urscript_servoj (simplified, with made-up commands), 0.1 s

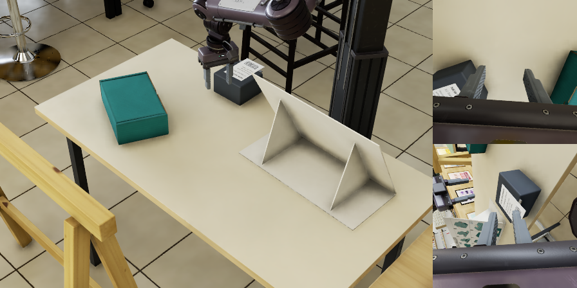R joints 47 75 -124 119 20 8 -56, 269 -127 168, 37 77 -53, -22 -48 -85, 22. L joints 56 41 -85 98 -76 -27 65, 397 158 141, 0 0 -100, 97 22 0, 57. Torso joints 902. Base. Camera 660 1726 1240, -12 -75 -65, -99 16 0
right: servoj([0.8228, 1.3041, -2.1609, 2.0755, 0.3453, 0.1424, -0.9698])
right: rq_move(204)
left: servoj([0.9744, 0.7097, -1.4757, 1.7074, -1.3200, -0.4766, 1.1414])
left: rq_move(122)
set_torso([0.902])
set_base([0.000, 0.000, 0.0000])

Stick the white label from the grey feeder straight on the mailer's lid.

right: servoj([0.8264, 1.3024, -2.1582, 2.0707, 0.3404, 0.1452, -0.9632])
left: servoj([0.9761, 0.7036, -1.4756, 1.6969, -1.3208, -0.4730, 1.1374])
set_base([-0.020, 0.007, 0.0050])
